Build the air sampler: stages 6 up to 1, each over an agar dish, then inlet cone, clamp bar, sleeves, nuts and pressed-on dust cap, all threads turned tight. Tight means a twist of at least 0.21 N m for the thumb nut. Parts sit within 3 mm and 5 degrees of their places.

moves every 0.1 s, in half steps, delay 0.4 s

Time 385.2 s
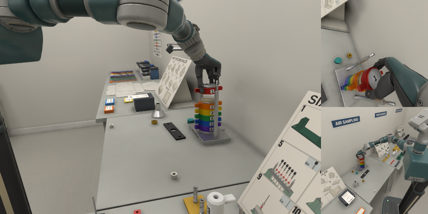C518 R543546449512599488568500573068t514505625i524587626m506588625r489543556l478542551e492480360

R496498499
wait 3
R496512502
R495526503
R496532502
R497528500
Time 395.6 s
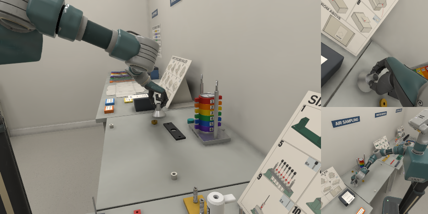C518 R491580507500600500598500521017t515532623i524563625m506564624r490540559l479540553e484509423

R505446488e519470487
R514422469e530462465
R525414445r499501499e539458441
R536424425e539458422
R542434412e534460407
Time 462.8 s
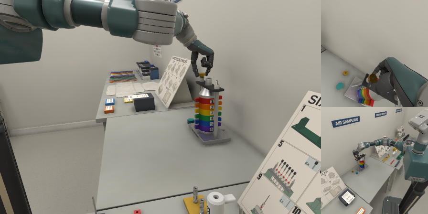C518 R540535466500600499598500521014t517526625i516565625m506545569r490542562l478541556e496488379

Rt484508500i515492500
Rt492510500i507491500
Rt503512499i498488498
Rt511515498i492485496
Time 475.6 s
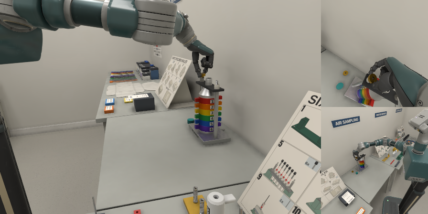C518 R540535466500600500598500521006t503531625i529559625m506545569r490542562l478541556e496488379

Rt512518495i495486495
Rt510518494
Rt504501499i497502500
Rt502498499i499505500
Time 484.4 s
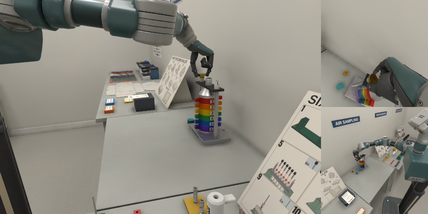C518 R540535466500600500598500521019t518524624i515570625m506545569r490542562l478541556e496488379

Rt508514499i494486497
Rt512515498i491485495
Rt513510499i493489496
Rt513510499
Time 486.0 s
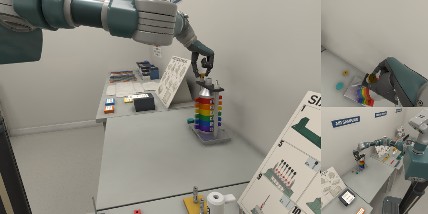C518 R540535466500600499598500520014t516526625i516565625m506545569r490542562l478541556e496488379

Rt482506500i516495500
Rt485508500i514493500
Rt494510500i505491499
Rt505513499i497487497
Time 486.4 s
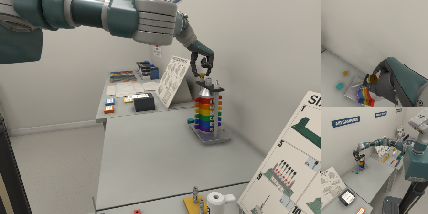C518 R540535466500600500598500521019t517523624i516570625m506545569r490542562l478541556e496488379

Rt512516498i492485496
Rt514511499i493489497
hold
Rt513510498i493490496
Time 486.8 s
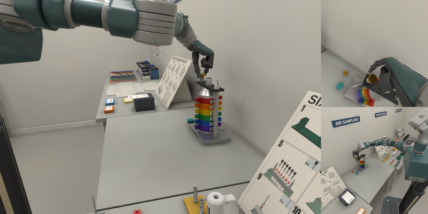C518 R540535466500600500598500521009t499530625i533563625m506545569r490542562l478541556e496488379

Rt514511497i493489495
Rt514512496i492489495
Rt514513496i492489495
Rt514515495i493488495
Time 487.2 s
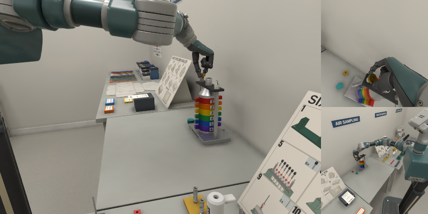C518 R540535466500600500598500521005t503532625i529559625m506545569r490542562l478541556e496488379

Rt513517495i495487495
Ri497486495
Rt505501499i496502500
Rt503498499i498504500
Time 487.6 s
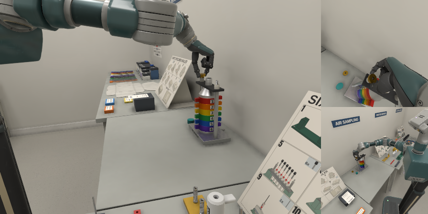C518 R540535466500600500598500521011t508528625i523562625m506545569r490542562l478541556e496488379

Rt502497499i499506500
Rt498498500i503504500
Rt490500500i509501500
Rt484504500i515496500
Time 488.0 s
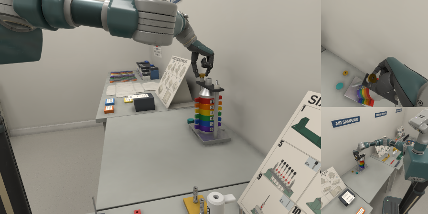C518 R540535466500600500598500521014t516526625i516565625m506545569r490542562l478541556e496488379

Rt483508500i515492500
Rt490509500i509491500
Rt501512499i500489498
Rt510515498i493486496
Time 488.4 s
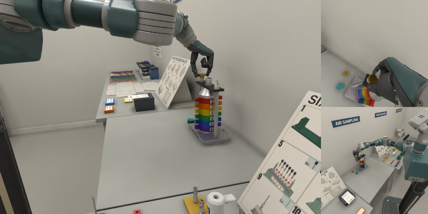C518 R540535466500600500598500521019t515523625i518570625m506545569r490542562l478541556e496488379

Rt512515498i491486495
Rt514510499i493489496
Ri493490496
Rt514510498i493490496
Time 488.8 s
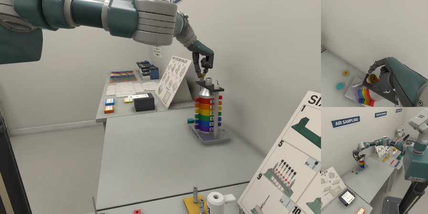C518 R540535466500600500598500521006t499532625i532560625m506545569r490542562l478541556e496488379

Rt514512496i492489495
Rt514513496i492489495
Rt514515495i493488495
Ri494487495
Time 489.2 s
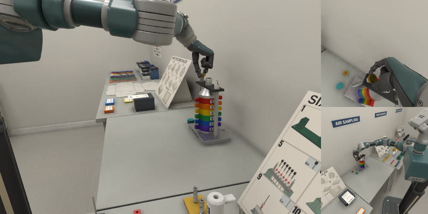C518 R540535466500600500598500521006t503531625i529560625m506545569r490542562l478541556e496488379

Rt511518494
hold
R496498502t503499499i498503500
Rt501496499i498506500
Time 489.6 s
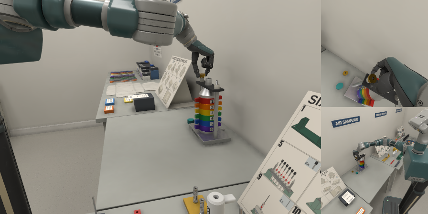C518 R540535466500600499598500521012t510527625i521564625m506545569r490542562l478541556e496488379

Rt499496500i500505500
Rt493498500i506503500
Rt486502500i513498500
Rt483507500i517494500
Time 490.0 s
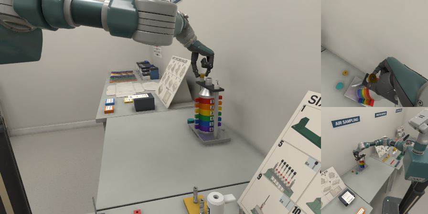C518 R540535466500600499598500521014t517526625i515565625m506545569r490542562l478541556e496488379

Rt487509500i512492500
Rt497511500i504490499
Rt506514499i495487497
Rt512515498i492485496
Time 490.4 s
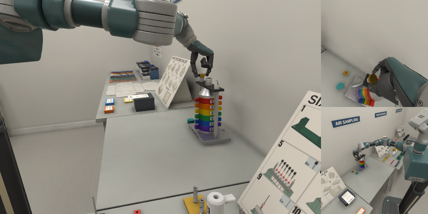C518 R540535466500600500598500521019t511523624i521570625m506545569r490542562l478541556e496488379

Rt514510499i493489497
hold
Rt513510498i492489496
Rt513511497i492489495
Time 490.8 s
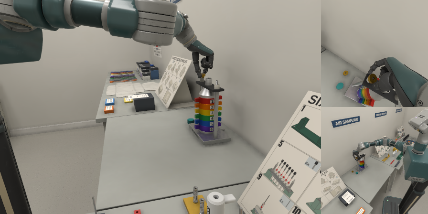C518 R540535466500600500598500521005t500532625i531559624m506545569r490542562l478541556e496488379

Rt514512496i492489495
R497500500t515514495i493488494
Ri493487495
Rt513517495
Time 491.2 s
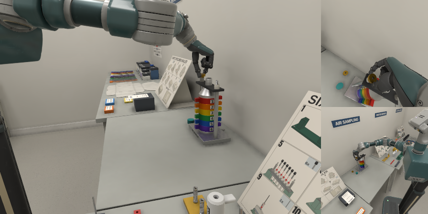C518 R540535466500600500598500521006t504531625i529560625m506545569r490542562l478541556e496488379

hold
Rt505501500i497502500
Rt503498499i498505500
Rt501497499i498505500
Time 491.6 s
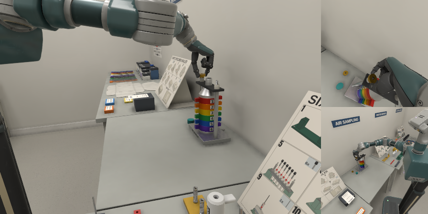C518 R540535466500600500598500521013t511526625i521564625m506545569r490542562l478541556e496488379

Rt497498499i504503499
Rt489501500i511500500
Rt483505500i516495500
Rt484508500i515493500
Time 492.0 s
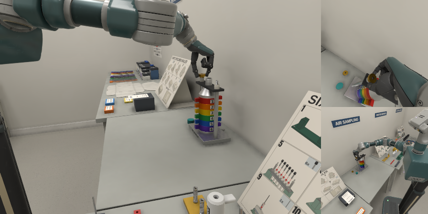C518 R540535466500600500598500521016t517524625i515567625m506545569r490542562l478541556e496488379

Rt492510500i507491499
Rt503513499i498488498
Rt511515498i492485496
Rt514511499i492488497
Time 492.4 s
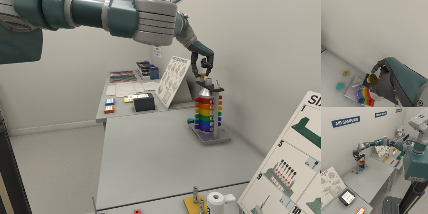C518 R540535466500600500598500521018t508524624i525569625m506545569r490542562l478541556e496488379

hold
Rt513509499i493490496
Rt513511497i493490495
Rt514512496i493489494
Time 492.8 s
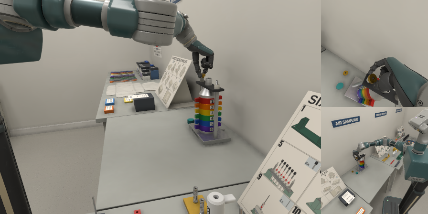C518 R540535466500600499598500521004t500533624i531559624m506545569r490542562l478541556e496488379

Rt514513496i493489495
Rt514515495i493488495
Rt513516495i494487495
Ri496486496
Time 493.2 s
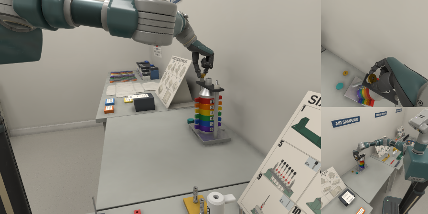C518 R540535466500600500598500521007t504530625i527560625m506545569r490542562l478541556e496488379

Rt505501499i496502500
Rt503499499i497504500
Rt502497500i498505500
Rt499497500i501504500
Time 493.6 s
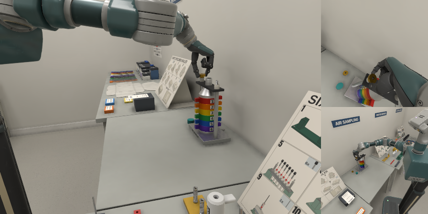C518 R540535466500600499598500521013t512527625i519564625m506545569r490542562l478541556e496488379

Rt492499500i508502500
Rt485503500i514497500
Rt483507500i516493500
Rt489509500i511492500
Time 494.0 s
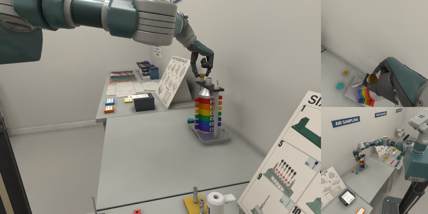C518 R540535466500600500598500521017t517524624i515568625m506545569r490542562l478541556e496488379

Rt499511500i502490499
Rt508514499i494486497
Rt512516497i491485495
Rt514511498i493489496
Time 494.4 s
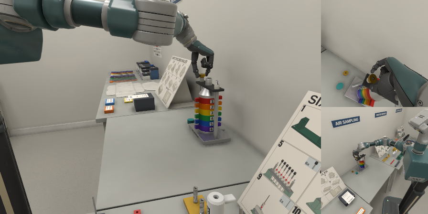C518 R540535466500600500598500521015t504525625i528567625m506545569r490542562l478541556e496488379

hold
Rt514511498i493489496
Rt514512497i492489495
Rt515513496i492489495
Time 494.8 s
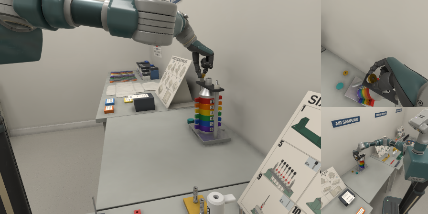C518 R540535466500600500598500521004t501533625i530559625m506545569r490542562l478541556e496488379

Rt515514495i493488494
Rt514516495i494487495
Rt512517495i495486495
R496498502t509518495
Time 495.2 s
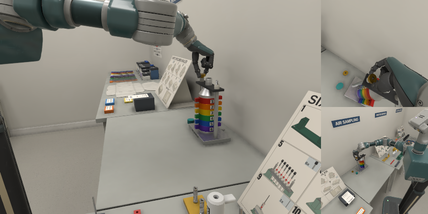C518 R540535466500600500598500521009t505529625i527561626m506545569r490542562l478541556e496488379

Rt503500499i497502500
Rt501497499i498505500
Rt500497499i500505500
Rt494498500i505503500
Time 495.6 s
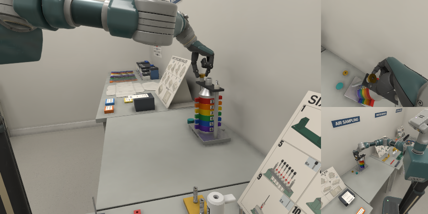C518 R540535466500600499598500521013t515526625i518565625m506545569r490542562l478541556e496488379

Rt487501500i512499500
Rt482506500i516495500
Rt485508500i514493500
Rt495510500i506491499
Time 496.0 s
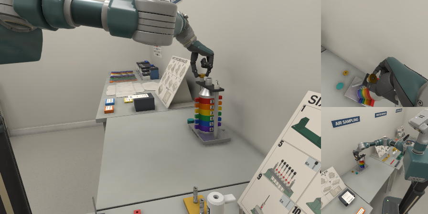C518 R540535466500600500598500521018t518524624i515569625m506545569r490542562l478541556e496488379

Rt505513499i497488497
Rt512516498i492485496
Rt514510499i493489497
Ri493489497
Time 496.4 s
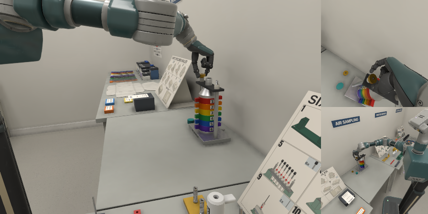C518 R540535466500600500598500521013t501527624i531566625m506545569r490542562l478541556e496488379

Rt513510498i493490496
Rt513511497i492489495
Rt514512496i492489495
Rt514513496i492489495
